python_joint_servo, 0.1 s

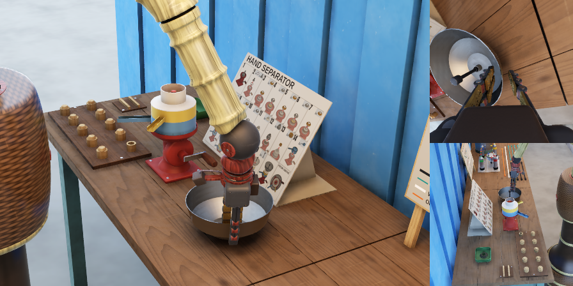R joints 41 48 39 66 27 36 -41, 531 -334 54, 10 26 -96, -37 -88 -28, 36. Torso joints 372. Camera -122 -1538 956, 40 80 -45, 90 -44 1
arm.servo_j([0.712, 0.838, 0.674, 1.155, 0.473, 0.620, -0.720])
arm.gripper.move(0.036)
torso.move(0.372)

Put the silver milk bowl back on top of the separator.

arm.servo_j([0.709, 0.834, 0.676, 1.158, 0.467, 0.612, -0.713])
arm.gripper.move(0.000)
